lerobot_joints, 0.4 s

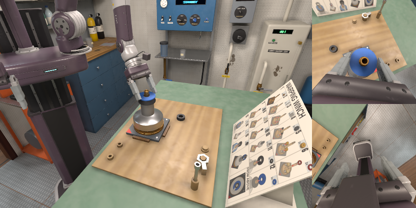R joints -23 15 12 124 0 29 23, 344 -67 292, 0 0 -100, 0 -100 0, 94. L joints 53 13 52 116 137 35 0, 325 390 193, 57 9 -82, 16 -99 0, 72. Torso joints 914. Base. Camera 910 112 548, -74 41 -53, 50 87 -3
{"right_j1.pos": -23.1, "right_j2.pos": 15.5, "right_j3.pos": 11.8, "right_j4.pos": 123.7, "right_j5.pos": 0.0, "right_j6.pos": 29.1, "right_j7.pos": 23.1, "right_grip.pos": 100, "left_j1.pos": 52.6, "left_j2.pos": 13.2, "left_j3.pos": 51.8, "left_j4.pos": 115.5, "left_j5.pos": 136.7, "left_j6.pos": 35.4, "left_j7.pos": -0.3, "left_grip.pos": 77, "t1.pos": 914.2, "forward.pos": 0.0, "left.pos": 0.0, "turn_left.pos": 0.0}

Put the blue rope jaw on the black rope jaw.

{"right_j1.pos": -23.1, "right_j2.pos": 15.5, "right_j3.pos": 11.8, "right_j4.pos": 123.8, "right_j5.pos": 0.0, "right_j6.pos": 29.1, "right_j7.pos": 23.1, "right_grip.pos": 100, "left_j1.pos": 52.8, "left_j2.pos": 12.6, "left_j3.pos": 51.5, "left_j4.pos": 116.3, "left_j5.pos": 136.3, "left_j6.pos": 35.2, "left_j7.pos": -0.1, "left_grip.pos": 89, "t1.pos": 914.3, "forward.pos": 0.0, "left.pos": 0.0, "turn_left.pos": 0.0}
